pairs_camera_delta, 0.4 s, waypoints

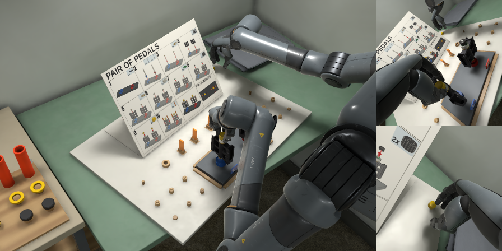R 125 -244 1622, -1 71 70, -68 -52 52, 33, tips 17 22 123, 26 72 125, 6 72 124, -13 40 66. L 105 28 1230, -1 70 72, 24 70 -67, 14, tips 17 -31 123, 25 -62 125, 6 -62 124, -14 -43 57. Base. Camera 1045, 0 -71 -71

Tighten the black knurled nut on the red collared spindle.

R: position x=-2 y=+0 z=+2 rotation rx=-0.1 ry=+0.1 rz=-0.1 thumb thumb_x=+0 thumb_y=+0 thumb_z=+0 index index_x=+0 index_y=+0 index_z=+0 middle middle_x=+0 middle_y=+1 middle_z=+0 ring ring_x=+0 ring_y=+0 ring_z=+0 | L: position x=-1 y=+4 z=+2 rotation rx=-1.0 ry=+0.3 rz=-0.4 grip=-14 thumb thumb_x=+4 thumb_y=-28 thumb_z=-11 index index_x=-1 index_y=+16 index_z=-6 middle middle_x=+0 middle_y=+13 middle_z=-5 ring ring_x=+0 ring_y=+0 ring_z=+0 | base forward=+0 left=+0 turn_left=+0.0
